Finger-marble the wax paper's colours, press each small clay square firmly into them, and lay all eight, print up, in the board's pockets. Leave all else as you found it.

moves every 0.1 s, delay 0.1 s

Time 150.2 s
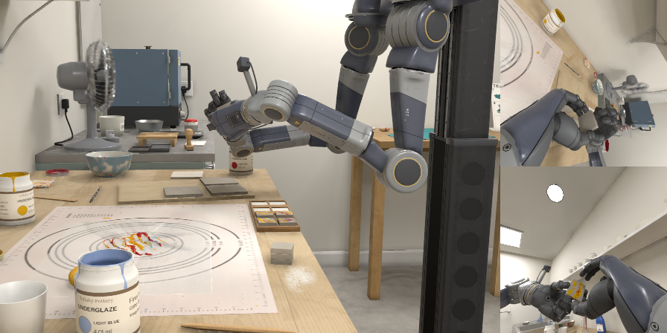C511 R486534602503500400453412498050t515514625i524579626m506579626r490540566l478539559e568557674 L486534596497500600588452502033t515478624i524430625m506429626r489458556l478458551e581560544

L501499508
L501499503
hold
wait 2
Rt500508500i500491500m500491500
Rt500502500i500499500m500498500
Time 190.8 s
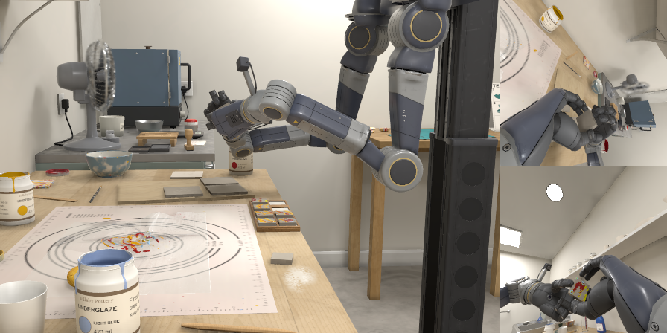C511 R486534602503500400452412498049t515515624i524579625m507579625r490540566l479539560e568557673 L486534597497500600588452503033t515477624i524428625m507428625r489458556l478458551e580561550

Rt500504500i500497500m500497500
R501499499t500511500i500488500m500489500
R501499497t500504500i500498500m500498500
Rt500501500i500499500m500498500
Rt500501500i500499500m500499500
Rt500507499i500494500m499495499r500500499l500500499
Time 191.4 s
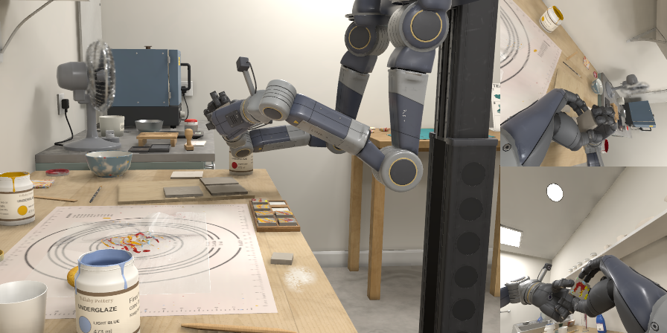C511 R486534601503500400452412498039t515520625i524573625m507573625r490540566l479539560e568557673 L486534597497500600588452503033t515477624i524428625m507428625r489458556l478458551e580561550

Rt501513498i499492499m499493498r500500497l500500497
Rt501515497i499493499m500493498
Ri499493498r500500497l501500497
Rt501515496i499492498m500493498r500500497l501500498
Rl500500498 Lt501489498i499506499m499505499r500499500
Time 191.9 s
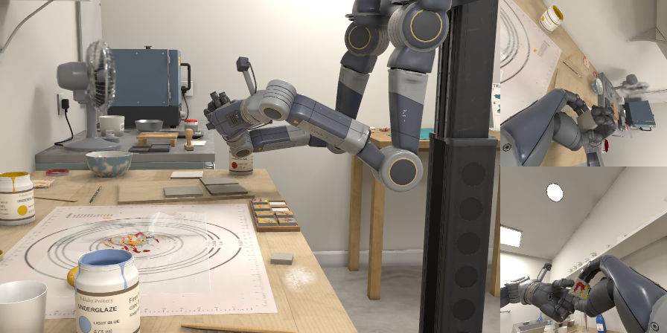C511 R486534601503500400452412498033t515522624i524570625m507570625r490540561l479540556e568557673 L486534598497500600588452503033t515477624i524428625m507428625r489458556l478458551e580561550

Rt501515497r500500497l500500498 Lt500496500i500502500m500502500
Rl500500498 L501500498t500501500i500499500m500499500r500501500
Rr500501497l500501498 Lt500502500i500498500m500498500r500501500
R502500501 L501499498t500503500i500497500m500497500
R502500508 L502499491t500504500i500496500m500496500
R502501515502499501500r499501499l500501498 L502499482t500506500i500495500m500495500r500502502l500501501
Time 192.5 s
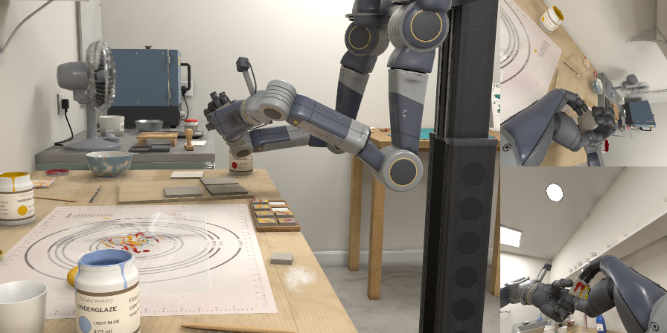C511 R486534602503500400452412498033t515522624i523570625m506570625r491541558l479541553e568557673 L486534597497500600588452503039t515480624i524425625m507425625r490458556l478458551e580561550

R506504511507498503500 L503502470496501501500r500501506l501502505
R510508502512496504500e499497512 L502506459492502503500l501501504
R512511494516495505500r500501499 L502509456488503505500m500499500r500500504l501501506
R513512491517495505500 L502511459484504506500t500501500r500500502
R514512489517496505500 L502511461482504507500r500500502l500501504
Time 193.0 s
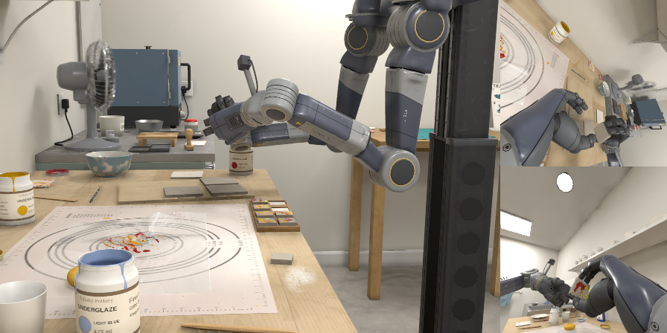C511 R490539604508520402458412478033t515522624i523570625m506570625r490542556l478541551e568556678 L487538578499514599590458507049t515485624i524421625m507421625r490459562l479460556e575560548

R514512489517496506500 L503512462482503507500r500500502l500500502
R514511489517495506500 L503512463482503506500r500500502
R514511489517495505500e492493514 L502512463483504506500r500500502
R514512488517495505500 L502513462483504507500
R514512488517495506500 L503513462482503507500
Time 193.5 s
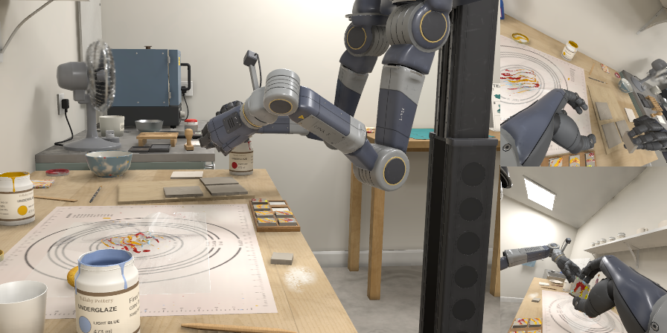C511 R498548597513554417471422445033t515522624i523570625m506570625r490542556l478541551e566553683 L487547554502548588596475512050t515485624i524421625m507421625r490460565l478461559e569558544

R514512488517495506500 L503512463482503506500
R515512488517496506500 L503512464482504506500
R515512488517496506500 L504513464482504507500
R514512488517495505500 L506513464483504506500
R514512488517495505500e478485510 L508513465483504505500
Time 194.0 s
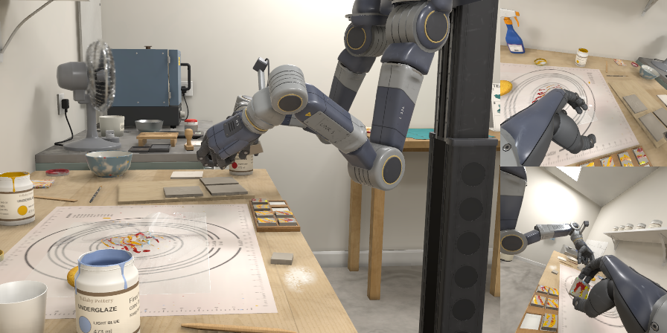C511 R504555592513577437483439423033t515522624i523570625m506570625r490542556l478541551e560549688 L488554535500572569599489511050t515485624i524421625m507421625r490460566l478461559e567557539

R514513488517496506500 L510513466482505505500
R515513488517496506500 L514513468482506505500
R515513488517495505500 L518513469482506504500
R515513488517495505500 L521513470482506502500
R515513487517495506500 L523514471482507501500
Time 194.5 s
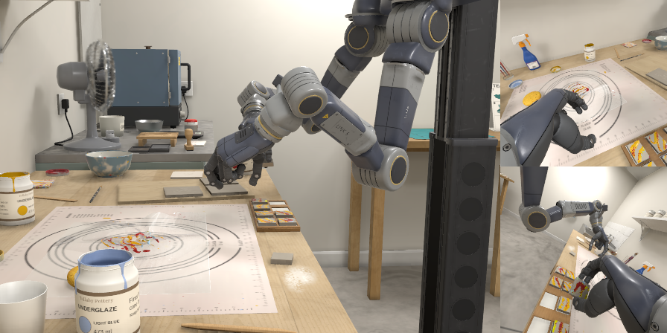C511 R512565586508595470496470405033t515522624i523570625m506570625r490542556l478541551e546541690 L496563514499592539600501502050t515485624i524421625m507421625r490460566l478461559e570558537

R515513487517496506500 L526514472482508501500
R515515488516496505500 L527514473483508501500
R513521490514496505500e477488483 L527515475484507501500
R510527492512497504500 L525517477485506501500
R507525495507498502500 L520519482487505500500
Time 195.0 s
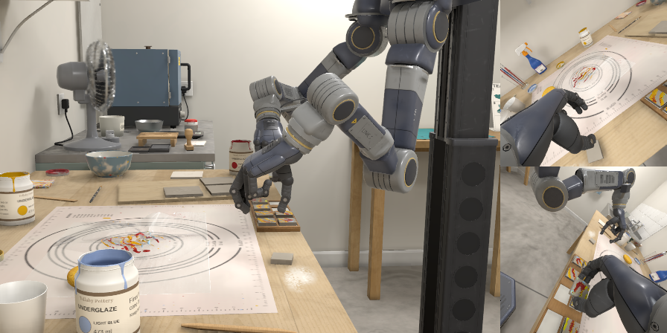C511 R518574581501600496505496400033t515522624i523570625m506570625r490542556l478541551e533534682 L509571499500599512599502489050t515485624i524421625m507421625r490460566l478461559e576559539

R504519499 L514521488491504500500
R501510501 L508519494495503500500
L504516498
L502509500499500500500
Rt500515497m500494499r500501499
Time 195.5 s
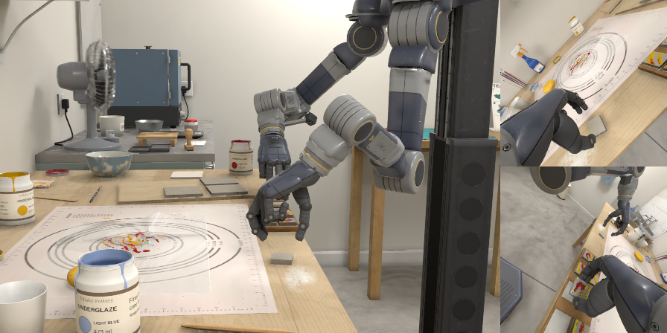C511 R519581580500600500506500400033t515522624i523570625m506570625r490542556l478541551e534536680 L514582494500600501599500484050t515485624i524421625m507421625r490460566l478461559e580560542

L501499500
R501500501
hold
L501500501
hold
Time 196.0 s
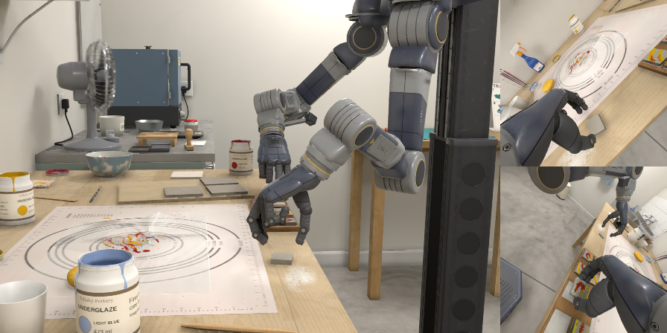C511 R519581580500600500506500400033t514522624i523570625m507570625r490543556l478541551e534536680 L514582493500600500599500484050t515485624i524421625m507421625r490460566l478461559e580560542

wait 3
L501499501
R501499501 L501498502
hold
hold
Rt502515497m499493498
hold
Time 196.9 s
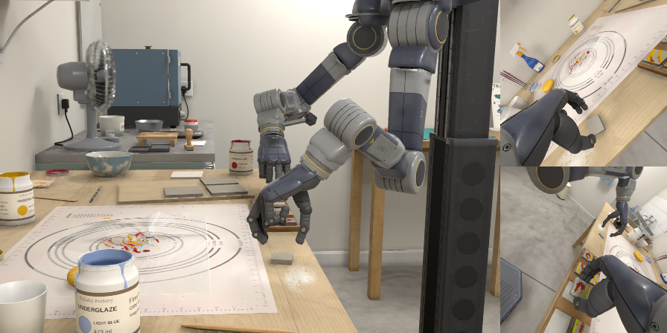C511 R519581580500600500506500400033t514522624i523570625m507570625r490543556l478541551e534536680 L514582494500600500599500484050t515485624i524421625m507421625r490460566l478461559e580560543

R501503501500501500500 L501503501
R502509501500502500500 L501510501500501500500
R502512500500503500500 L501514501500502500500
R501511500 L501514501
R501509501 L501512501
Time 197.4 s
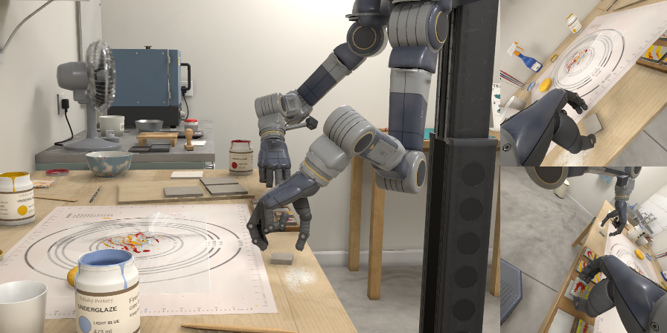C511 R519585580501600500503500400033t514522624i523570625m506570625r490543556l478541551e536538680 L514586494500600500598500482050t515485624i524421625m507421625r490460566l478461559e581561544

R501506501 L501509502
R501503500 L501506501t500492500i500508500m500508500
L501504501t500498500i500501500m500501500
R501500501t501508499i500496500m500496499 Lt501493499i500503499m500503499r500500499l501500499
Rt500501500i500499500m500499500 L501501501500501500500t501488498i499505499m500505499r500500497l501500497
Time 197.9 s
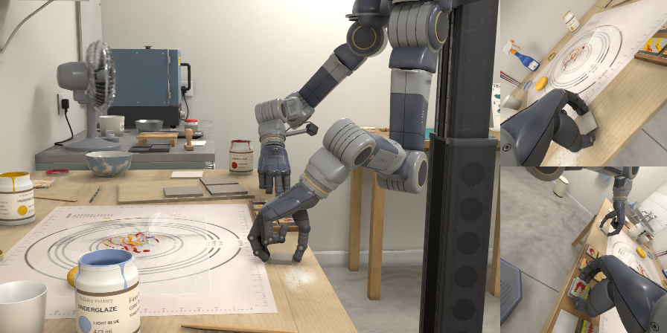C511 R519587580500600500503500400033t514522624i523570625m506570625r490543556l478541551e537539680 L514590494500600500598500482042t515482624i524425625m507424625r490460566l478461559e582561545

Rt500499500i500501500m500501500 Lt501485497i499507499m500507498
Rt500498500i500503500m500503500 L500501500t501488498r500500497
Rt500497500i500504500m500504500 Lt501489498i500506499m499506499r500500497l501500498
Rt500495500i500505500m500507500r500499502l500499501 Ll501500498
Rt500497500m500505500r500498504l500499503 Li499507499r500500497l500500498
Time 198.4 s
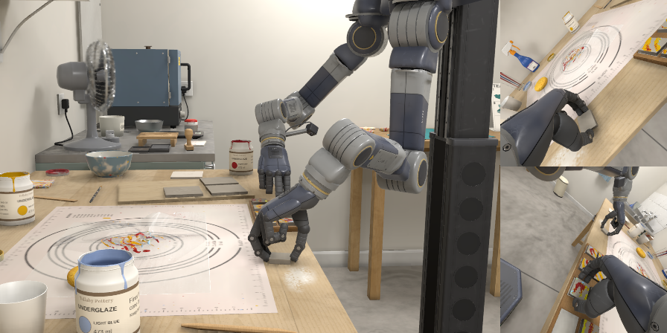C511 R519587580500600500503500400041t514518625i524574626m506574626r490543556l478541551e537539680 L514590494500600500598500481034t515476623i524427625m506427625r490460561l479461556e582561544

Rt501499500l500499503 Lt500488498m500506499l500500498
Rr500499506l501499506 Lr500499497l500500498
Rl500500504
Rr500499504l500500503 Li500507499r500499498l500499498
Rr500500502l500500502
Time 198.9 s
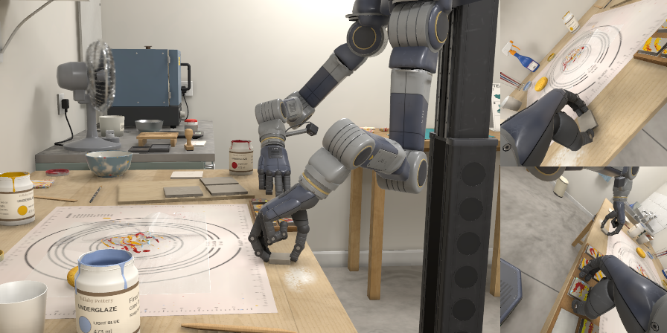C511 R519587580500600500503500400046t515516625i524577626m506578626r490541563l478540557e537539680 L514590494500600500598500481033t515476624i523427625m506428625r490459558l479460553e582561544

R501499499r500500502
R501499498r500500502 Lr500499499l500499499
R501500498 L501498501
R501500498l501499501 L502492501
L501483500m500506498r499499499l500499500
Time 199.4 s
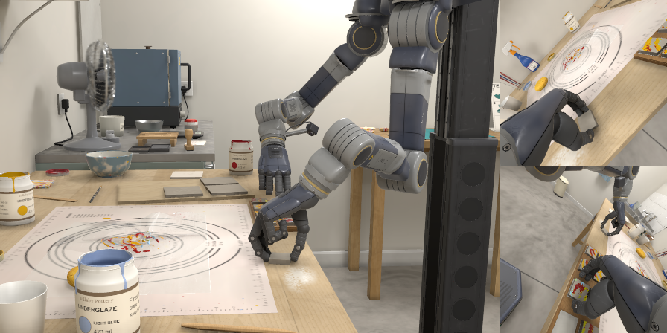C511 R519587579500600500503500400046t515516625i524577626m506578626r490540566l478540559e537539679 L514589494500600500598500481033t515476624i524428625m506428625r490458556l478459551e582561544

R501499500 L501475500
L501475501
R500498502 L501481501
R500494503 L501488501
R501490503
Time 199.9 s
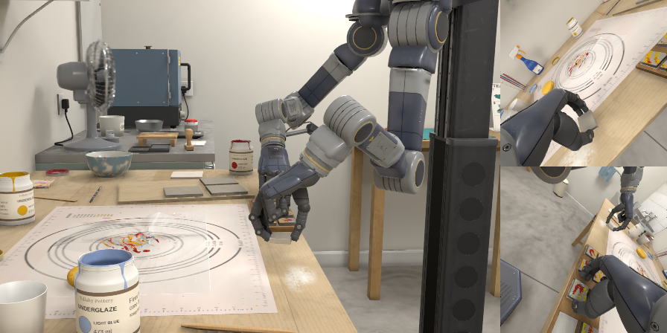C511 R519587579500600500503500400046t515516625i524577626m506578626r490540566l479539560e536538680 L514579494500600500598500481033t515477624i524428625m507428625r490457556l478458551e579560541

R501485502
R501478502e492490502
R502476501e491489502
R502481501e493492501 L501499501
R501488501
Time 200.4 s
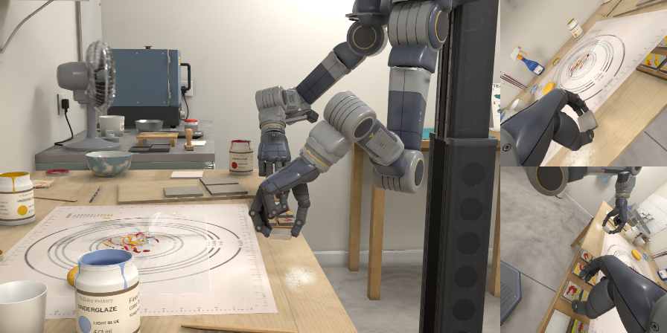C511 R519577580500600500503500400046t515516625i524577626m506578626r490540566l479539560e533534681 L514579494500600500598500481033t515477624i524428625m507428625r490457556l478458551e579560541

hold
R501498501
hold
hold
L492498501500498500500
L482497501500497500500
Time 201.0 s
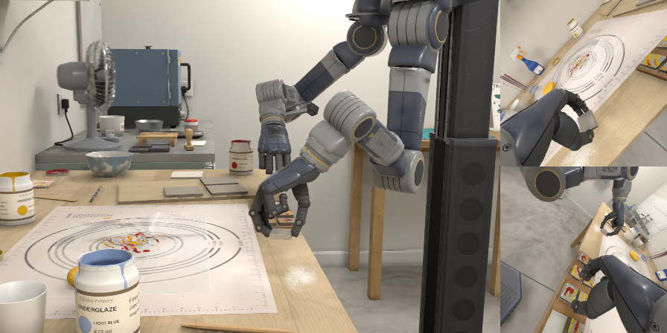C511 R519575580500600500503500400046t515516625i524577626m506578626r490540566l479539560e533534681 L513579494500600500598500482033t515477624i524428625m507428625r490457556l478458551e578560541

L469496502500495500500
L459495504499493500500
L453494506499493500500
L451494508500492501500
L450495510500492501500
